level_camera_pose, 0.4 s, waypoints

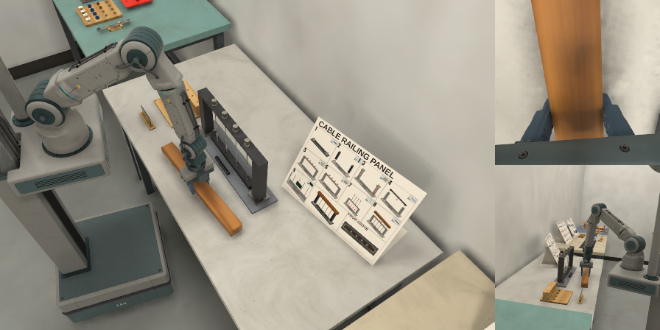R -176 1202 884, 0 100 0, 80 0 60, 51. Base. Camera 1220, 0 77 63, 100 0 0
R456800471500600500580500560051 B500500500

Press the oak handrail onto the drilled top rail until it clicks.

R456797471500600500580500560039
